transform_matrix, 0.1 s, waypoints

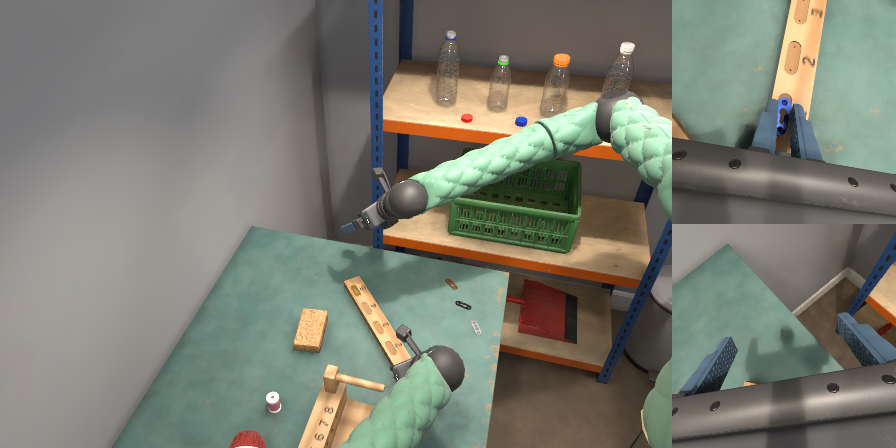R 699 -658 156, 58 -42 -70, -58 -81 0, 110. L 547 -306 39, 35 -50 -79, -83 -56 0, 14. Camera 495 424 1120, 18 -72 -66, -98 -20 -6
right matrix: 0.567 -0.584 0.581 0.699 -0.407 -0.811 -0.420 -0.658 0.717 0.001 -0.698 0.156; gripper: 0.110
left matrix: 0.444 -0.826 0.347 0.547 -0.655 -0.563 -0.504 -0.306 0.612 -0.004 -0.791 0.039; gripper: 0.014

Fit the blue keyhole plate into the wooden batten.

right matrix: 0.566 -0.585 0.581 0.698 -0.407 -0.811 -0.420 -0.658 0.717 0.001 -0.697 0.156
left matrix: 0.452 -0.820 0.350 0.550 -0.652 -0.572 -0.498 -0.310 0.609 -0.003 -0.793 0.036; gripper: 0.010
